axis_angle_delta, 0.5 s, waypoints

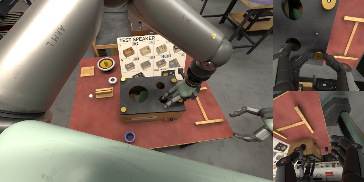R 363 -371 964, -6 57 -82, -99 -11 -1, 70, tips 0 -45 145, 23 44 147, 0 43 147, -23 43 147. L 432 -131 963, 0 1 -100, 38 -92 -1, 20, tips 0 19 144, 23 -78 145, 0 -18 147, -23 -79 145. Base. Camera 121 11 1472, 52 12 -85, 23 -97 0

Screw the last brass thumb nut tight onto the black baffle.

right position: 0.0 0.0 0.0; gripper: 7.1; thumb: 0.0 0.0 0.0; index: 0.0 0.0 0.0; middle: 0.0 0.0 0.0; ring: 0.0 0.1 0.0
left position: 0.0 0.1 0.0; rotation: 0.00 0.00 -1.00 60.8; gripper: 0.5; thumb: 0.0 -2.8 -1.4; index: 0.0 0.0 0.0; middle: 0.0 4.2 -2.6; ring: 0.0 0.0 0.0
base: 0.0 0.0 0.0
